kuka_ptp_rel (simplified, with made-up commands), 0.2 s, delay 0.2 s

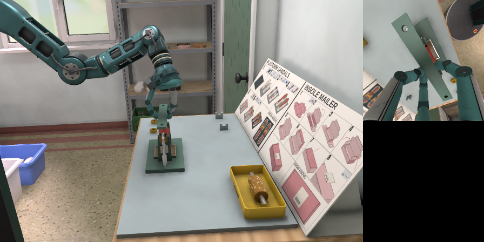R joints -3 37 79 -35 -93 -128, 602 -34 1063, 0 0 -100, -53 85 0, 15, tips 0 -5 153, 31 18 152, -6 3 153. Torso joints 828. Base. Camera 656 -984 1413, -1 93 -37, 100 0 -4

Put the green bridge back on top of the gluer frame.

PTP_REL {A1 -0.05, A2 0.05, A3 -0.13, A4 -0.03, A5 0.03, A6 0.06}
GRIP(26.2)
